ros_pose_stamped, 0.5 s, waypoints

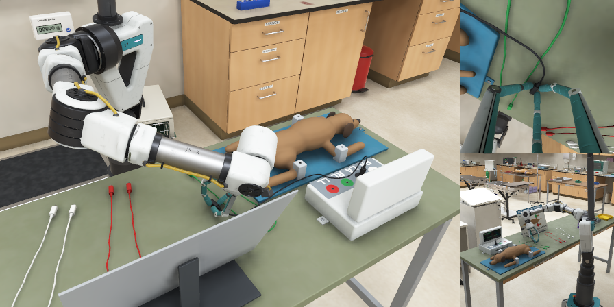R 541 -166 12, -45 11 -89, -24 -97 0, 13, tips 0 -16 200, 6 7 198, -12 6 200. Base. Camera 987 -773 728, -45 67 -59, 82 57 3
pose: {position: {x: 0.5414, y: -0.1664, z: 0.0121}, orientation: {x: -0.964, y: 0.115, z: 0.237, w: 0.029}}
gripper: {position: 0.0129}
thumb: {thumb_x: 0.0000, thumb_y: -0.0165, thumb_z: 0.1997}
index: {index_x: 0.0056, index_y: 0.0068, index_z: 0.1979}
middle: {middle_x: -0.0116, middle_y: 0.0064, middle_z: 0.1999}
base: {forward: 0.0000, left: 0.0000, turn_left: 0.000}

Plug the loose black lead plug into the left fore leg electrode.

pose: {position: {x: 0.5399, y: -0.1671, z: 0.0080}, orientation: {x: -0.963, y: 0.115, z: 0.241, w: 0.028}}
gripper: {position: 0.0165}
thumb: {thumb_x: 0.0000, thumb_y: 0.0100, thumb_z: 0.1887}
index: {index_x: -0.0208, index_y: -0.0123, index_z: 0.1836}
middle: {middle_x: 0.0200, middle_y: -0.0119, middle_z: 0.1840}
